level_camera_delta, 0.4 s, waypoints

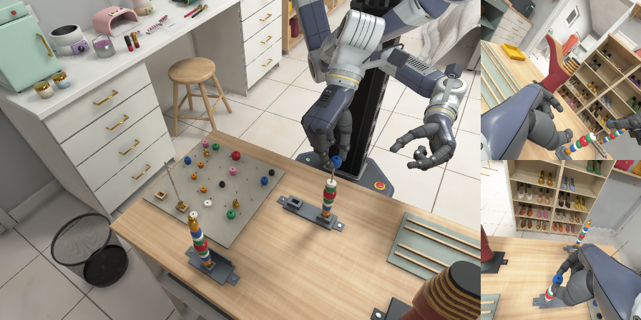R 145 440 422, 20 93 -31, -85 0 -52, 7, tips 15 31 124, 16 62 125, 7 44 64, -10 42 57, -22 41 53. L 302 480 456, -93 18 -32, -32 0 95, 21, tips 15 -21 125, 15 -72 125, 6 -44 74, -10 -40 66, -22 -39 60. Base. Camera 652, -7 71 70, 100 9 0

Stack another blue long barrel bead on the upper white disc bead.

R500504500500500500493t501506499i501493498m500500500r500500500l501499501 L500500500500500500501t500500500i500500500m500500499l500500500 B500500500
